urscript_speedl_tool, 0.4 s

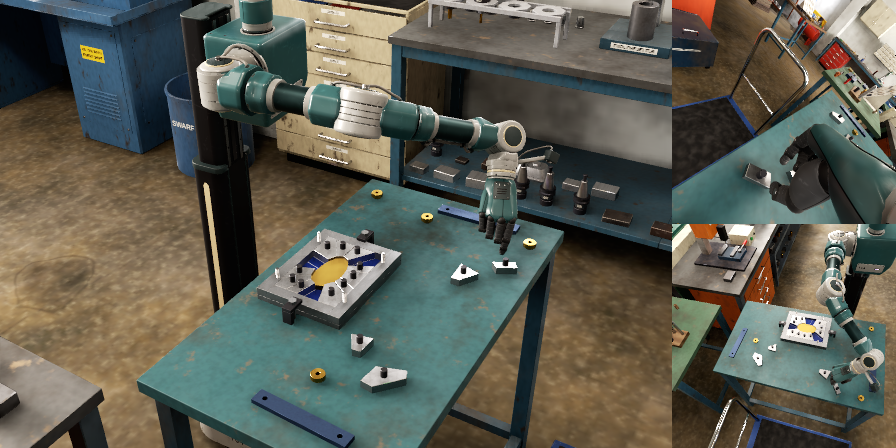R 332 920 1364, -1 100 1, -16 0 -99, 14, tips 15 26 124, 15 68 126, 7 43 74, -10 41 66, -22 39 60. Base. Camera 993, -1 53 85, 100 3 0

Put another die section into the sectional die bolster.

speedl(in_tool([0.017, 0.001, 0.042, 0.00, 0.00, -0.01]), a=5)
rq_move(217)
set_thumb([0.000, 0.000, 0.000])
set_index([0.000, 0.000, 0.000])
set_middle([0.000, 0.000, 0.000])
set_ring([0.000, 0.000, 0.000])
set_little([0.000, 0.000, 0.000])
set_base([0.000, 0.000, 0.000])
